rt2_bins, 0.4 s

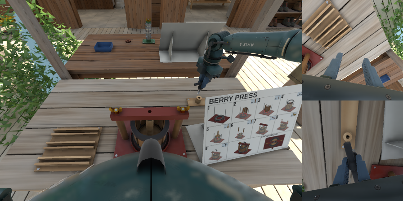R 580 -252 170, 0 0 -100, -95 -31 0, 17. L 337 461 344, 34 0 -94, 72 64 26, 46. Base. Head 0 49. Camera 108 0 579, 66 0 -75, 0 -100 0

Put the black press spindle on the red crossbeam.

0 98 166 154 128 128 235 255 128 128 128 128 128 128 149 128 128 128 128 128
